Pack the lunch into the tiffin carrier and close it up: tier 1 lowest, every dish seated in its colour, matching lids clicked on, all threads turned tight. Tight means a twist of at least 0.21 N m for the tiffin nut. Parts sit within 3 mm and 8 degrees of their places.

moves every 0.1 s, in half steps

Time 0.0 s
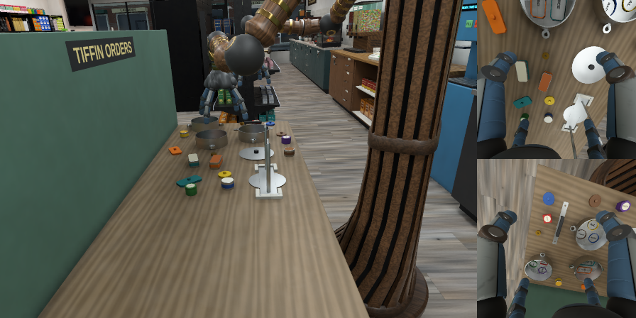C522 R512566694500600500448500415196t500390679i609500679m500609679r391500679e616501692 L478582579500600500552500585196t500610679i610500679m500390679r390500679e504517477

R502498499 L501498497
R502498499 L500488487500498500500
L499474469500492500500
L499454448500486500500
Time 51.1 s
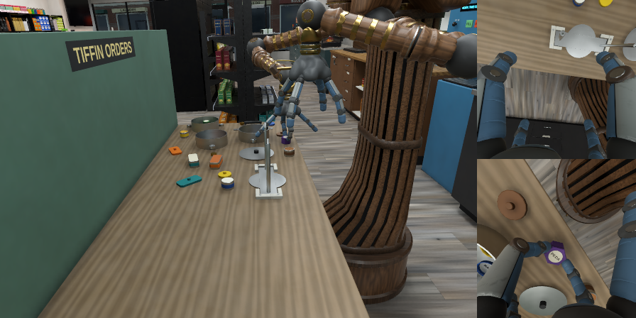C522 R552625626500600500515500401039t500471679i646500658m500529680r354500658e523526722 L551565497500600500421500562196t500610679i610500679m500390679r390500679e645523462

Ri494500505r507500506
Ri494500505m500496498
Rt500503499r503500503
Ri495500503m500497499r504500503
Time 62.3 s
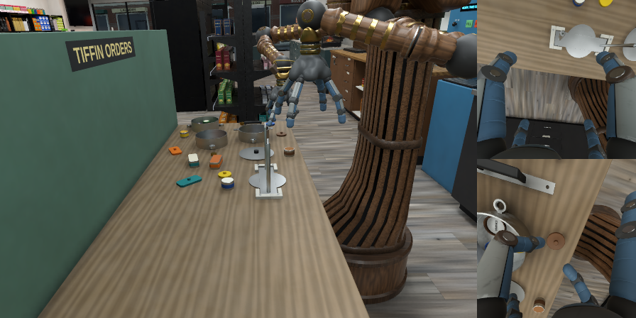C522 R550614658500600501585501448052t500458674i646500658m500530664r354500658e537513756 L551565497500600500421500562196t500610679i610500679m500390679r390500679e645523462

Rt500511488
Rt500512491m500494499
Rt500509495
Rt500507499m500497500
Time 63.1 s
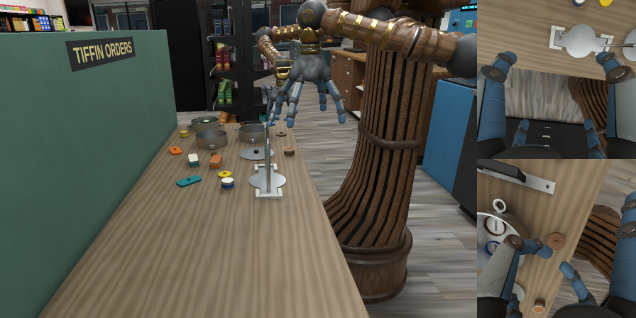C522 R550614657500600500585500448026t500477663i646500658m500522663r354500658e537513756 L551565497500600500421500562196t500610679i610500679m500390679r390500679e645523462

R501500502t500502500i500500499m500499500
Ri501500499
Rm500501501
R501502502
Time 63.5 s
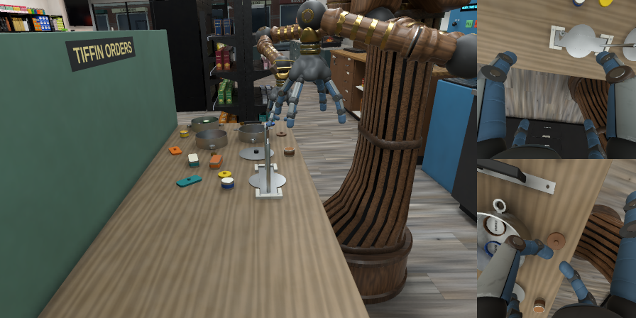C522 R550614657500600500585500448024t500478663i647500657m500521663r354500658e537513756 L551565497500600500421500562196t500610679i610500679m500390679r390500679e645523462

R501518502i499500501
R503538501
R504552503
R501558502
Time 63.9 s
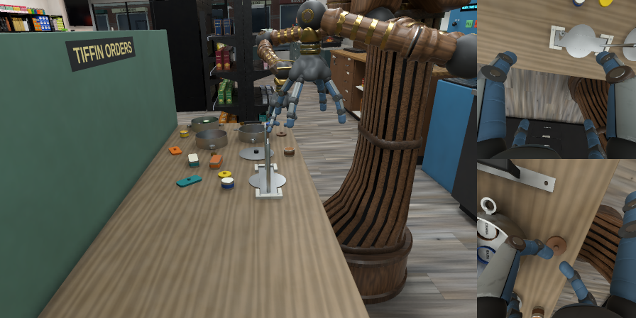C522 R550623657500600501585500448024t500478663i646500657m500521663r354500658e537518755 L551565497500600500421500562196t500610679i610500679m500390679r390500679e645523462

R501550502498500501500
R504538503
R502526504
R503518501
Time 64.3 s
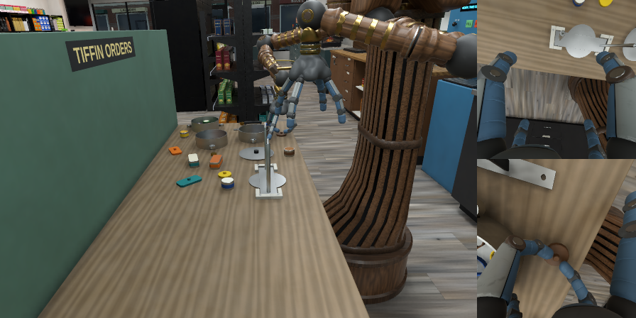C522 R550631658500600500585500448024t500478663i646500657m500521663r354500658e538525755 L551565497500600500421500562196t500610679i610500679m500390679r390500679e645523462

R503508501
R501502502
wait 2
Rt500503500m500497500
Rt500505500m500495500
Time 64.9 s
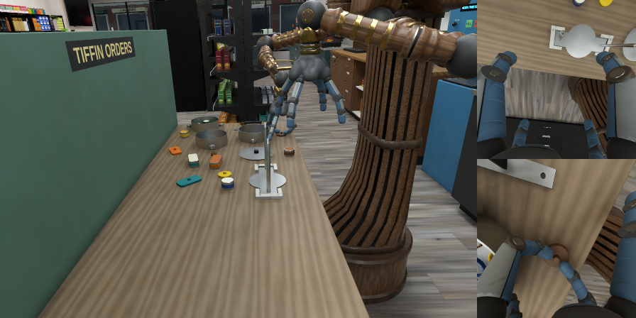C522 R549632657500600500585500448021t500480663i646500657m500520663r354500658e538525754 L551565497500600500421500562196t500610679i610500679m500390679r390500679e645523462

Rt500505500m500495500
Rt500505500m500495500
Rt500505500m500495500
Rt500505500m500495500
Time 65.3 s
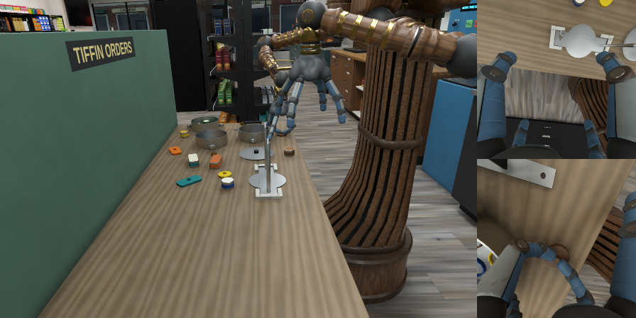C522 R549632657500600500585500448010t500486663i646500657m500515664r354500658e538525754 L551565497500600500421500562196t500610679i610500679m500390679r390500679e645523462

Rt500501499m500498498
Rt500503496i496500504m500494494r502500502
Rt500506494i493500506m500489491r506500505
Rt500507494i492500506m500489492r510500508
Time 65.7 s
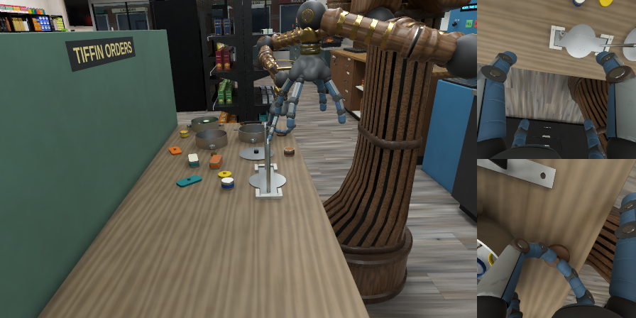C522 R549632657500600500585500448008t500486662i641500662m501514662r358500661e538525754 L551565497500600500421500562196t500610679i610500679m500390679r390500679e645523462

Ri492500506
Ri492500506r508500506
Ri492500505r508500506
Ri492500505r508500505
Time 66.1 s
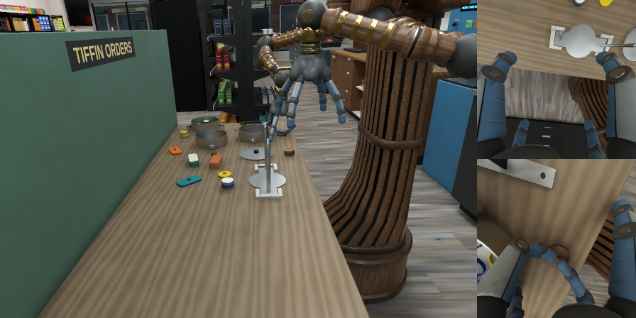C522 R549632657500600500585500448008t500487662i633500668m501513661r367500668e538525754 L551565497500600500421500562196t500610679i610500679m500390679r390500679e645523462

Ri492500505r508500505
R501496502i492500505
R503478501i491500505m499490494r506500503
R502456499
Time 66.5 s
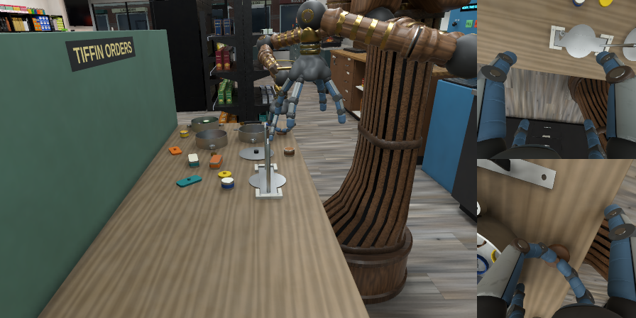C522 R549629657500600500585500448007t500487662i621500675m501513662r376500674e538524755 L551565497500600500421500562196t500610679i610500679m500390679r390500679e645523462

R502440487500504500500i494500503r505500502
R504436473500506500500i495500502m499490493r505500502e479468477
R501446452500510500500r505500502
R501460429500514500500
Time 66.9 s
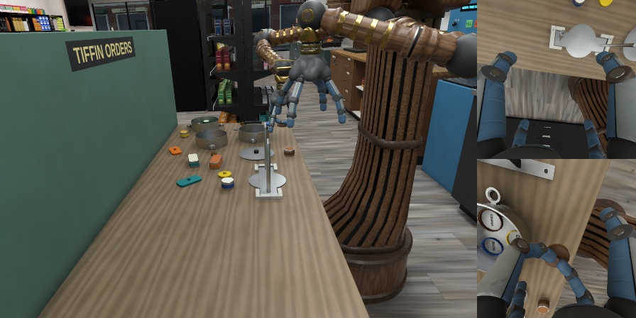C522 R549616649500600500582500443007t500486662i616500677m501513662r382500676e534518750 L551565497500600500421500562196t500610679i610500679m500390679r390500679e645523462

R501474404500518500500
R503482387500524500500e450528382
R502484376500526500500e454528372
R501482370500526500500e463528368
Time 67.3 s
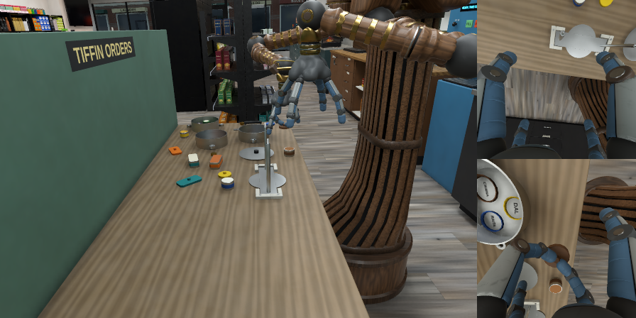C522 R549613627500600501572501431007t500486662i615500677m501513662r383500676e523524726 L551565497500600500421500562196t500610679i610500679m500390679r390500679e644523462

R502482369498526501500e472522367
R502482372498526501500e480514370
R501482379498526501500e489510379
R503484392498524501500e497508393
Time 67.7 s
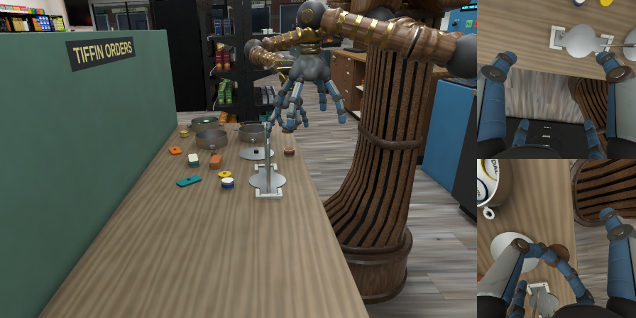C522 R549608595500600501554501416007t500486662i615500677m501513662r383500676e519527697 L551565497500600500421500562196t500610679i610500679m500390679r390500679e644523462

R502488415498518501500e501506418
R501492443498512501500e503504442
R501494472
hold
